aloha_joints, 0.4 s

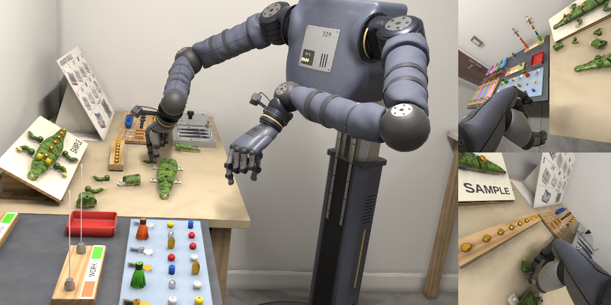R joints 45 51 -75 105 41 -110 151, 420 -341 17, -1 0 -100, -14 -99 0, 2, tips 15 35 124, 16 60 125, 7 44 69, -10 40 61, -21 39 55. L joints 57 41 -87 130 22 -90 88, 420 100 103, 0 0 -100, -100 0 0, 34, tips 15 -13 124, 15 -80 125, 6 -43 74, -10 -41 66, -21 -39 60. Torso joints 794. Base. Camera 1177 1020 527, -58 -76 -29, -81 59 9
[0.991, 0.709, -1.525, 2.271, 0.376, -1.573, 1.532, 0.35, 0.015, -0.013, 0.124, 0.015, -0.080, 0.125, 0.006, -0.043, 0.074, -0.010, -0.041, 0.066, -0.021, -0.039, 0.060, 0.792, 0.891, -1.317, 1.835, 0.715, -1.921, 2.637, 0.02, 0.015, 0.035, 0.124, 0.016, 0.060, 0.125, 0.007, 0.044, 0.069, -0.010, 0.040, 0.061, -0.021, 0.039, 0.055, 0.794, 0.000, 0.000, 0.000]

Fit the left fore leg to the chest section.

[0.991, 0.709, -1.525, 2.272, 0.375, -1.573, 1.533, 0.35, 0.015, -0.012, 0.124, 0.015, -0.080, 0.125, 0.006, -0.044, 0.073, -0.010, -0.041, 0.066, -0.022, -0.039, 0.059, 0.812, 0.910, -1.301, 1.885, 0.729, -1.957, 2.619, 0.00, 0.016, 0.042, 0.122, 0.016, 0.053, 0.123, 0.007, 0.044, 0.065, -0.010, 0.041, 0.058, -0.021, 0.040, 0.053, 0.794, 0.000, 0.000, 0.000]
